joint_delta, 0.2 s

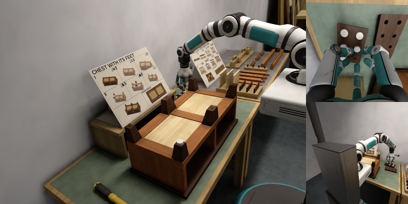R joints 13 70 52 0 58 -145, 752 -162 831, 0 0 -100, -67 74 0, 39, tips 0 -27 146, 26 -8 146, 17 22 146, -16 22 146, -26 -9 146. Torso joints 714. Base. Camera -42 982 1457, 62 -64 -46, -75 -65 -11

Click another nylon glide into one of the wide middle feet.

R500515495500487500501t500500500i500500500m499499500r500500500l500500500 B500500500
